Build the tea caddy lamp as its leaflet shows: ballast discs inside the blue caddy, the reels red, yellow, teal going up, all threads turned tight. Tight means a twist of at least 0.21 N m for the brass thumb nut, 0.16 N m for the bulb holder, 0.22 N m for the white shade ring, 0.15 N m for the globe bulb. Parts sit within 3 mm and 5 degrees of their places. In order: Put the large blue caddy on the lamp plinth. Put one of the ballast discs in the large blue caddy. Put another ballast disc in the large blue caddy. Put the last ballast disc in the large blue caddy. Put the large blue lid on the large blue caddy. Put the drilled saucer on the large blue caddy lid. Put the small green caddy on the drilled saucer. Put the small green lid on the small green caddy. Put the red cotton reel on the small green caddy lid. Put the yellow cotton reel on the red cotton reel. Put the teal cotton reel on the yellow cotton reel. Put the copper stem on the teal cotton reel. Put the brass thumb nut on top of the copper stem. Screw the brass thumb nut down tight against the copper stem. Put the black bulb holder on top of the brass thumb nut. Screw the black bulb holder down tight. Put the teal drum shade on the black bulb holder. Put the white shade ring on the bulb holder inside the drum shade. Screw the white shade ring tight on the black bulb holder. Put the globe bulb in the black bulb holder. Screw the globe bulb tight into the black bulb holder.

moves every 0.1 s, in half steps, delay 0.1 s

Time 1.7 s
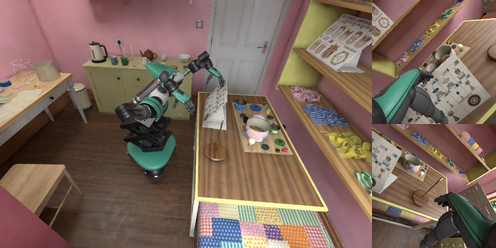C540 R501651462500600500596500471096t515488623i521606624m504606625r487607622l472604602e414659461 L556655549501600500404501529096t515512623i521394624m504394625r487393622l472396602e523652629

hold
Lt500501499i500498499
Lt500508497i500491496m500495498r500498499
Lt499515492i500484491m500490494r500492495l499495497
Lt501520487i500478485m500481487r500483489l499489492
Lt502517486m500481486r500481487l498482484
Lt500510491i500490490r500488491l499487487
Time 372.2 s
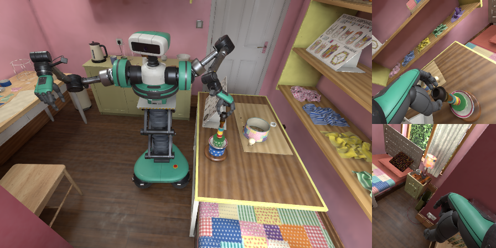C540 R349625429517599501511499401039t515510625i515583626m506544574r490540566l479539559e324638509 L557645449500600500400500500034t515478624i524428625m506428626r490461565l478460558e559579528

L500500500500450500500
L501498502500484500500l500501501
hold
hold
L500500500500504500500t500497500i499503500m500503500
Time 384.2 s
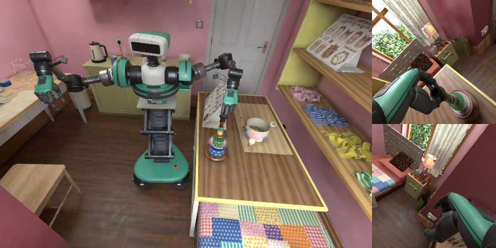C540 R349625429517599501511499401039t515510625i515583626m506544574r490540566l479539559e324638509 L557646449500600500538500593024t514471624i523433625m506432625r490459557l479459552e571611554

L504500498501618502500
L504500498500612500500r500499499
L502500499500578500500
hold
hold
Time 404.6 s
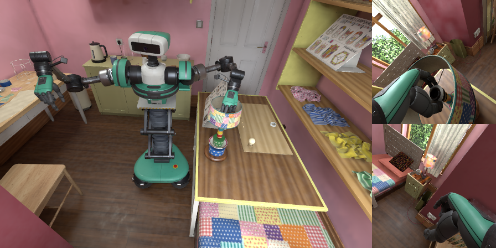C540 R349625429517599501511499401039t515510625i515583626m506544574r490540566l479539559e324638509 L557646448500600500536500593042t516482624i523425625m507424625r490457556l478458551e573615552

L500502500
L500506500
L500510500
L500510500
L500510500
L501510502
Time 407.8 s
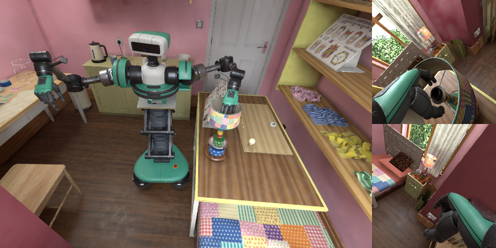C540 R349625429517599501511499401039t515510625i515583626m506544574r490540566l479539559e324638509 L557644449500600500536500593062t515492624i524415625m507415625r490460565l479462559e573615552

L547402527500478500500
L572412540500466500500
L593428554500456500500
L604446559500452500500
L609458561500452500500
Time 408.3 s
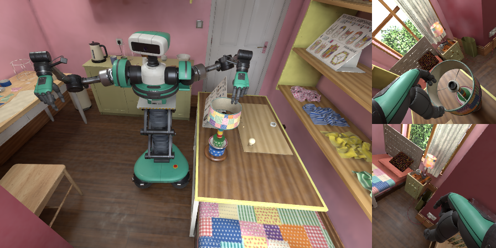C540 R348625429517599501511499401039t515510625i515583626m506544574r490540566l479539559e324638509 L570622456500600500515500599062t515492624i524415625m507415625r490460566l479462559e572613554

L609466561501450497500
L612472562501448497500
L612474562502448499500
L613478564500448500500
L614482563499448498500
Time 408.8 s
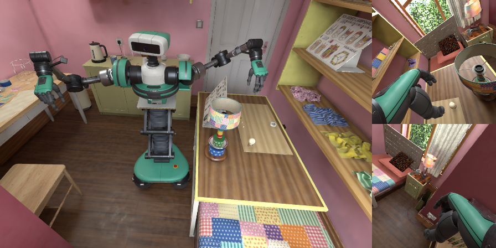C540 R348625429517599501511499401039t515510625i515583626m506544574r490540566l479539559e324638509 L597614472499600500472500596062t515492624i524415625m507415625r490460566l479462559e567609563

L614484563501448497500
L612484562501450497500
L602488556501454497500
L588490548501460497500
L568494536502468499500
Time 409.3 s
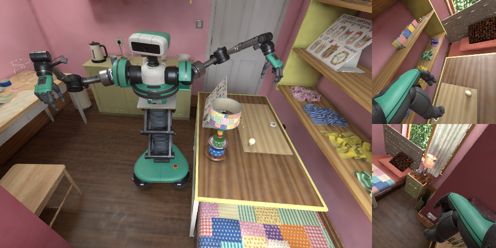C540 R349625429517599501511499401039t515510625i515583626m506544574r490540566l479539559e324638509 L625610488499600499434500575062t515492624i524415625m507415625r490460566l479462559e564604564

L548496524502478499500
L525498512501488497500
hold
hold
L500500500
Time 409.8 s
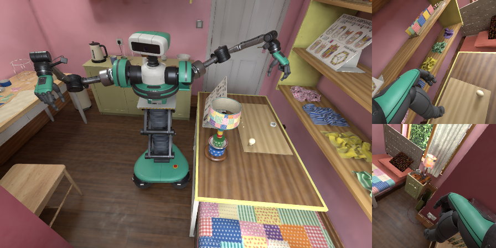C540 R349625429517599501511499401039t515510625i515583626m506544574r490540566l479539559e324638509 L635609494500600500422500563062t515492624i524415625m507415625r490460566l479462559e565602561

hold
B497502497
B487506490
B475511481
B467514476
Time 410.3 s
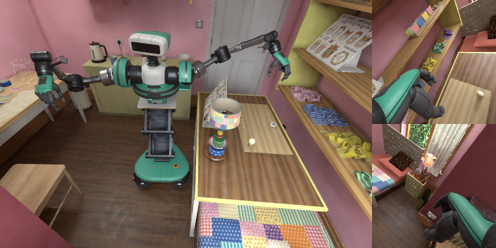C540 R348626432517599502509500400039t515510625i515583626m506544574r490540566l479539559e325638512 L635609492500600500423500564062t515492624i524415625m507415625r490460566l479462559e566602562

B467514476
B476511482
B489505491
hold
hold
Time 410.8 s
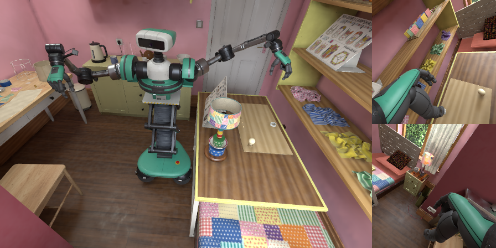C540 R348624453517599499503499400039t515510625i515583626m506544574r490540566l479539559e329638533 L639609496500600499427500569062t515492624i524415625m507415625r490460566l479462559e573602567

hold
hold
hold
hold
hold
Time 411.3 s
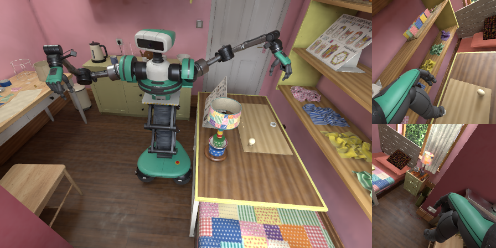C540 R347625452517599500503499400039t515510625i515583626m506544574r490540566l479539559e329638533 L638609495500600499427500569062t515492624i524415625m507415625r490460566l479462559e573602567

hold
hold
hold
R501506502e501508497 L502508504e506518494
R502524499e501528493 L502524499e511546487
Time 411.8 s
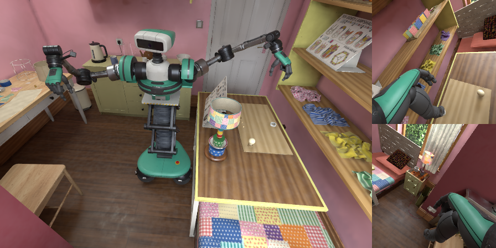C540 R347625451517599500503499400039t515510625i515583626m506544574r490540566l479539559e329638533 L638609494500600500427500569062t515492624i524415625m507415625r490460566l479462559e573602567

R500546496e501550486 L499542494e513572479
R500556496502500499500e502564483 L499552494502500499500e513582477
R499554498e501568481 L498554496e509582479
R501546502e501562481 L501548502e507574480
R500532504e499548485 L501536506e507562480
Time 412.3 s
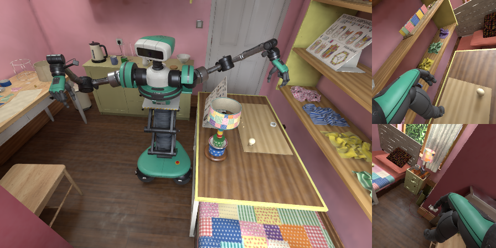C540 R347637450517598501503500400039t515510625i515583626m506544574r490540566l479539559e329651530 L638621493501600500427500569062t515492624i524415625m507415625r490460566l479462559e575618563

R498512505498500501500 L502516508498500501500e507542484
R498500505 Le505520493
L499498503
hold
hold
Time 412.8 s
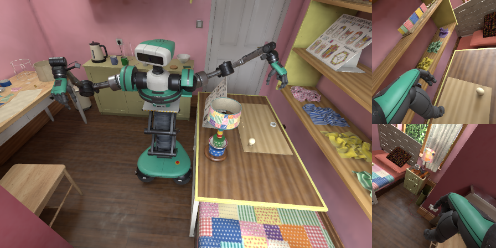C540 R347640451517599500503499400039t515510625i515583626m506544574r490540566l479539559e329658528 L638624494500600499427501569062t515492624i524415625m507415625r490460566l479462559e577628560

hold
L501502497
L505510493501498502500
L512528484501496506500e502500492
L522554470500494512500e504500486
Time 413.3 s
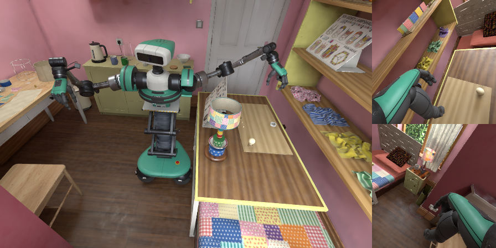C540 R347640451517599500503499400039t515510625i515583626m506544574r490540566l479539559e329658528 L638625493499600500427500568062t515492624i524415625m507415625r490460566l479462559e577628560

L531580458500492516500e506500481
L542608452499486519500e508502477
L549630457500480521500e509504475
L556652469500474521500e511506471
L560666485501468518500e510508472
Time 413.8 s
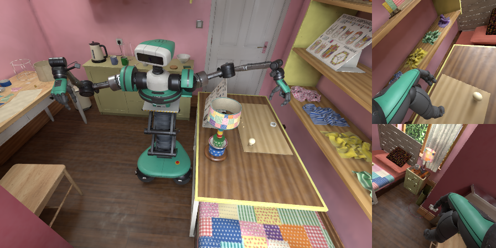C540 R347640451517599500503499400039t515510625i515583626m506544574r490540566l479539559e329658528 L647650483484599499421488560062t515492624i524415625m507415625r490460566l479462559e579628555

L567674509501460515500e510510472
L569674535503456510500e508512473
L574666564505452502500e507512476
L576648588508452493500e506514478
L576622604508454486500e506512481
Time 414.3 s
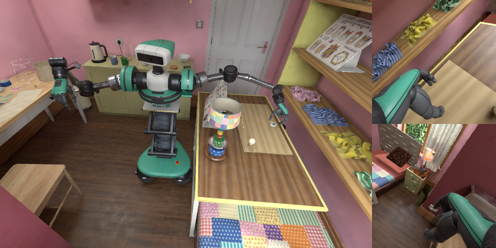C540 R347640451517599500503499400039t515510625i515583626m506544574r490540566l479539559e329658527 L663692490475597494407478528062t515492624i524415625m507415625r490460566l479462559e581631547

L573596615510458481500e506512483
L568568615511462478500e504512486
L562544608510470476500e504508486
L553524592511476478500
L541512574508484482500
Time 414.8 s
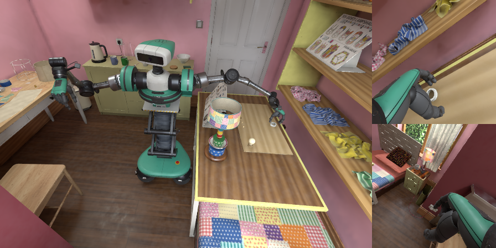C540 R347640451517599500503499400039t515510625i515583626m506544574r490540566l479539559e329658528 L680712517492600496400492497062t515492624i524415625m507415625r490460566l479462559e583634543

L527504549506488485500
L514500526
L506498511503498496500
hold
hold
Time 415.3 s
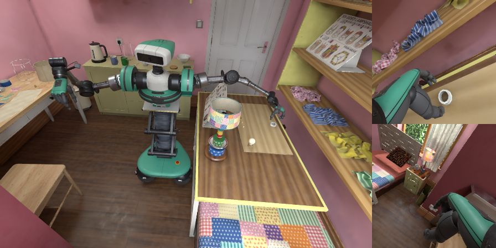C540 R347640451517599500503499400039t515510625i515583626m506544574r490540566l479539559e329658528 L685713526500600500401500489062t515492624i524415625m507415625r490460566l479462559e583635542

L502514499t500498500i500501500m500501500
L503530501t500493500i500503500m500503500r500500499l500499499
L501554502t500497500i500502500m500501500r500499500l500499500
L501568502t500501500i500501500r500500501
L500560500t500502500i500499500r500500501
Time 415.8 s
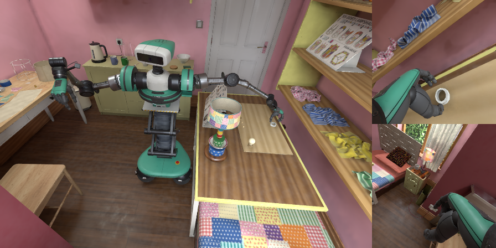C540 R347640451517599500503499400039t515510625i515583626m506544574r490540566l479539559e329658528 L685720526500600500401500489056t515488624i524417625m507417625r490459566l478461559e583639540

L502536499t500502500
L501514502
hold
hold
hold
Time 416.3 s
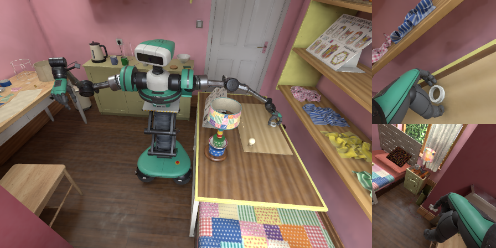C540 R347640451517599500503499400039t515510625i515583626m506544574r490540566l479539559e329658528 L686726526500600500401500490059t515490624i524416625m507416625r490460566l478461559e584646536

L500500500m499500500
L500496500
hold
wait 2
Lt500497500i500503500m501503500
Lt500492500i500509500m501508500
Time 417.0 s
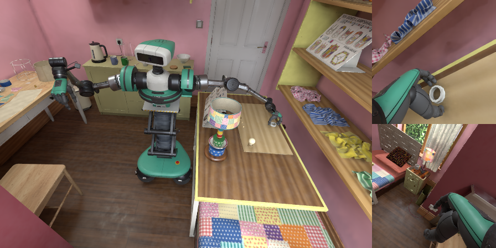C540 R347640451517599500503499400039t515510625i515583626m506544574r490540566l479539559e329658528 L686726526500600500401500490059t515490624i524416625m506416625r490460566l478461559e584645537

Lt500488500i500512500m500512500
Lt500489500i500512500m500512500
Lt500491500i500505500m500505500
Lt500499500i500501500m500500499
Lt501494499i499502499m500502499r500500498l501500499
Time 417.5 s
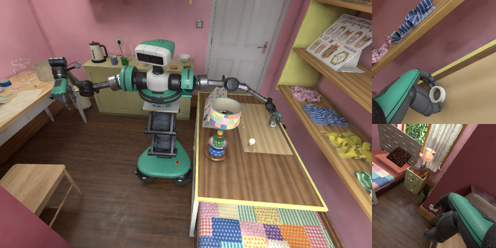C540 R347640451517599500503499400039t515510625i515583626m506544574r490540566l479539559e329658528 L686726526500600500401500490040t515482625i524427626m506427626r490460566l478461559e584645537

Lt501489498i499505499m500505499r500500497l501500497
L500496500t501487498i499507499m500506499
L499474498t501486497i499509498m500508498r500500497
L497448495500498500500r500500497l500500498
L493420479502494499500l500500498
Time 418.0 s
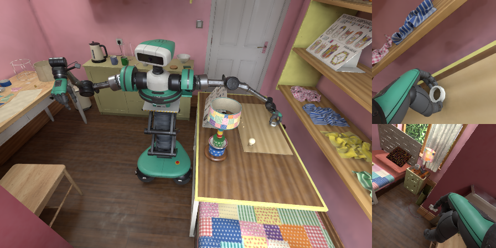C540 R347640451517599500503499400039t515510625i515583626m506544574r490540566l479539559e329658528 L686723526500600500401500489038t515481625i524428625m506428625r490460563l479460556e584644538

L487408455500488500500i499508499r500500497l500499498
L476410424499482498500
L467420402499476498500i499507499r500499497l500499498
L459430388500476500500
L454434388498476501500
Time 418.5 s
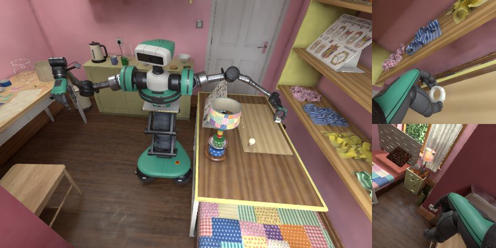C540 R347640451517599500503499400039t515510625i515583626m506544574r490540566l479539559e329658528 L680703511501600501403501475038t515481624i524428626m506428625r490459559l479459553e582628539

L450434393498482501500r500499498l500499498
L445432400498488501500
L439428406499496503500
L433426411499504503500r499499499e489466488
L429420420499514503500e486458499
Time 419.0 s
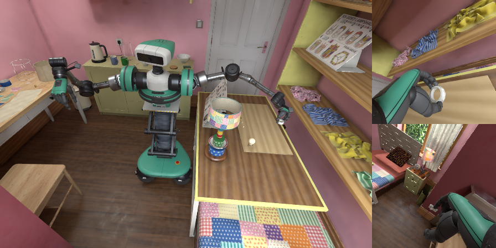C540 R347640451517599500503499400039t515510625i515583626m506544574r490540566l479539559e329658528 L668685485501600501406501465038t515481624i524428626m506428625r490458556l478458551e581622533

L425416430499522503500
L419412440499530503500
L415412449499538503500
L411410455499544503500
L410412461499548503500
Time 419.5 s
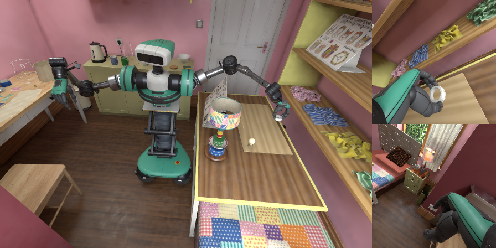C540 R347640451517599500503499400039t515510625i515583626m506544574r490540566l479539559e329658528 L648664469502600501401502487038t515481624i524428626m506428625r490458556l478458551e576611536

L406412465500550504500
L404414471500552504500
L401416474500554504500e479480541
L398420476499556503500
L392426477499556503500
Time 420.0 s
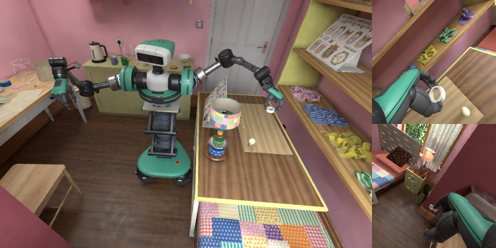C540 R347640451517599500503499400039t515510625i515583626m506544574r490540566l479539559e329658528 L625642460501600501405501530038t515481624i524428626m506428625r490458556l478458551e570604547

L388432479500554504500
L385440481502552504500
L380448481502550504500
L374460483500548504500e498500508
L370472483500544504500e498500505
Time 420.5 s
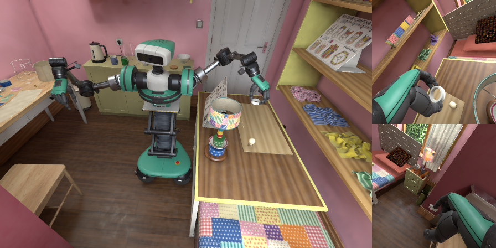C540 R347640451517599500503499400039t515510625i515583626m506544574r490540566l479539559e329658528 L596626455502600501427501568038t515481624i524428626m506428625r490458556l478458551e568603552

L369492486500540504500e499502503
L373512485500536504500e504506500
L396536489500528504500
L423552492500518504500
L455558497500510504500
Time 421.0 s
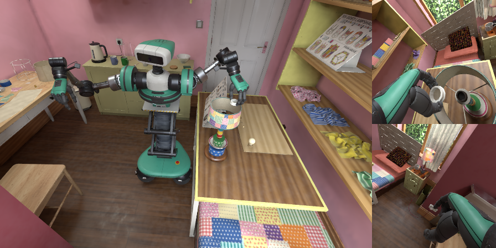C540 R347640451517599500503499400039t515510625i515583626m506544574r490540566l479539559e329658528 L567628451502600501450500586038t515481624i524428626m506428625r490458556l478458551e568603553

L479548500499506503500
L493528499
hold
hold
L500500500
hold
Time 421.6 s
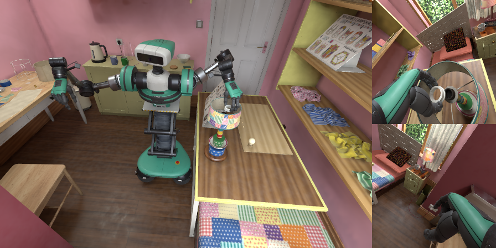C540 R347640451517599500503499400039t515510625i515583626m506544574r490540566l479539559e329658528 L563636450500600500453500588038t515481624i524428626m506428625r490458556l478458551e570606554

L493502499
L478508494
L470514491
L472522490
L483518494
hold
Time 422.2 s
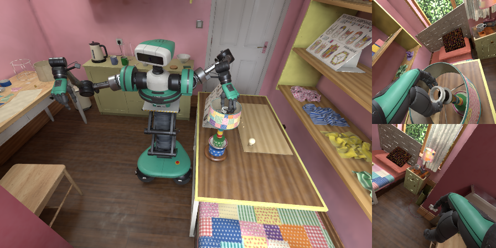C540 R347640451517599500503499400039t515510625i515583626m506544574r490540566l479539559e329658527 L558639449501600500453500588038t515481624i524428626m506428625r490458556l478458551e570605552

L500502500
hold
hold
L498500501
L500504500
L501510502
